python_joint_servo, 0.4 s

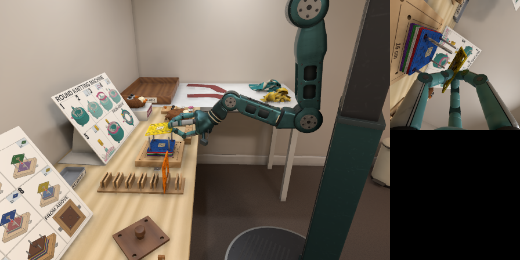R joints -18 -16 123 7 -66 -10, 465 165 133, 88 46 -14, 12 6 99, 0, tips 0 -12 152, 5 3 150, -5 3 151. Torso joints 695. Base. Camera -50 853 503, 47 -78 -41, -86 -51 -1
arm.servo_j([-0.316, -0.276, 2.146, 0.125, -1.146, -0.179])
arm.gripper.move(0.000)
arm.move_thumb(0.000, -0.012, 0.152)
arm.move_index(0.005, 0.003, 0.150)
arm.move_middle(-0.005, 0.003, 0.151)
torso.move(0.695)
base.move(0.000, 0.000, 0.000)

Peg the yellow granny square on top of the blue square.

arm.servo_j([-0.316, -0.280, 2.122, 0.127, -1.120, -0.188])
arm.gripper.move(0.042)
arm.move_thumb(0.000, 0.021, 0.128)
arm.move_index(-0.030, -0.017, 0.114)
arm.move_middle(0.030, -0.017, 0.115)
